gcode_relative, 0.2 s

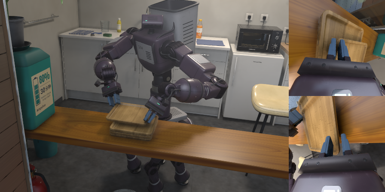R 609 375 973, 13 71 -70, 62 -61 -51, 26. L 558 617 970, 69 13 -71, 62 -61 49, 10. Camera 1222 1596 1574, -51 -77 -38, -84 53 4

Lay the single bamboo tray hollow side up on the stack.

T1 G91 G1 X-5.7 Y-17.6 Z18.8 A0.0 B0.0 C0.0 S38.0
T2 G91 G1 X1.3 Y5.3 Z3.4 A1.0 B0.1 C0.0 S0.2
